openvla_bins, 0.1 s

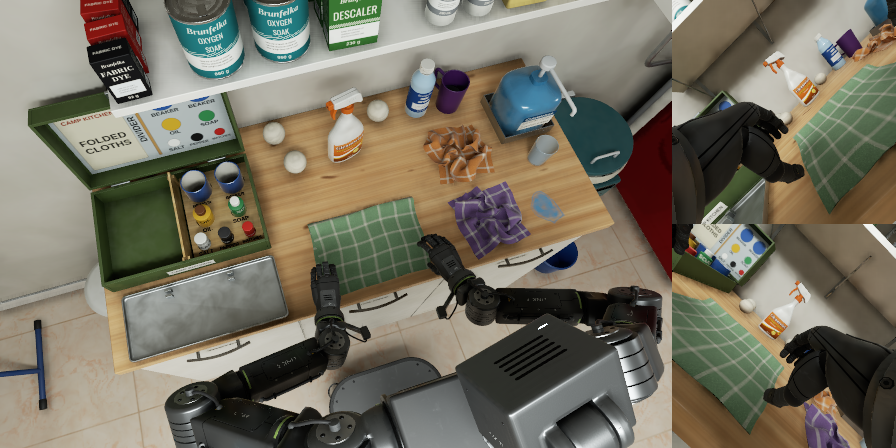R 225 76 1148, -24 -11 96, -40 -89 -21, 48, tips 13 9 104, 17 70 105, 3 70 105, -11 70 103, -23 70 92. L -14 136 1122, -7 -16 98, 7 98 17, 48, tips 12 -9 104, 18 -69 105, 3 -70 105, -11 -70 102, -23 -72 92. Base. Camera 2077, 1 -37 -93

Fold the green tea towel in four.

122 127 123 122 128 115 155 128 128 128 128 128 128 128 128 128 128 128 128 128 128 128 124 120 125 123 132 139 156 128 128 128 128 128 128 128 128 128 128 128 128 128 128 128 128 128 128
